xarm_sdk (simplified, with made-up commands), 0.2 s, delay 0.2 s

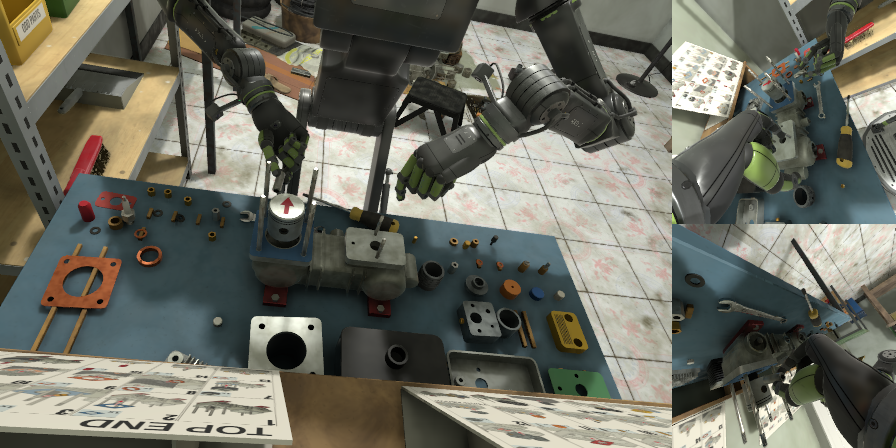R 321 -161 132, 99 16 -3, -13 73 -68, 3, tips 15 33 124, 17 57 126, 7 45 63, -10 43 56, -22 42 51. L 370 73 182, 0 0 -100, -31 95 0, 39, tips 15 -10 124, 15 -84 125, 7 -43 74, -10 -40 66, -21 -39 60. Base. Camera 892 -154 662, -66 13 -74, -1 98 18
right.set_servo_cartesian([321.1, -161.4, 132.2, -92.1, 47.4, -82.6])
right.set_gripper_position(25)
right.move_thumb(15.3, 33.4, 124.1)
right.move_index(16.6, 57.2, 125.7)
right.move_middle(6.6, 45.3, 62.8)
right.move_ring(-10.0, 43.0, 55.8)
right.move_little(-21.9, 41.9, 50.8)
left.set_servo_cartesian([369.9, 73.0, 181.6, 179.9, -0.2, -161.8])
left.set_gripper_position(347)
left.move_thumb(14.8, -9.6, 124.1)
left.move_index(15.1, -84.3, 125.2)
left.move_middle(6.6, -43.4, 74.4)
left.move_ring(-9.8, -40.2, 66.0)
left.move_little(-21.3, -39.3, 59.7)
base.move(0.0, 0.0, 0.0)

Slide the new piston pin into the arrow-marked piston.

right.set_servo_cartesian([354.2, -146.0, 140.2, -84.6, 38.1, -69.9])
right.set_gripper_position(0)
right.move_thumb(17.0, 47.9, 119.3)
right.move_index(18.0, 43.6, 120.8)
right.move_middle(6.6, 44.5, 63.2)
right.move_ring(-10.1, 43.2, 55.7)
right.move_little(-21.5, 41.7, 51.0)
left.set_servo_cartesian([370.2, 72.8, 182.0, 179.9, -0.2, -161.8])
left.move_thumb(14.8, -8.8, 124.8)
left.move_index(15.2, -84.5, 125.2)
left.move_middle(6.6, -43.3, 73.6)
left.move_ring(-9.9, -40.1, 65.2)
left.move_little(-21.1, -39.3, 59.8)
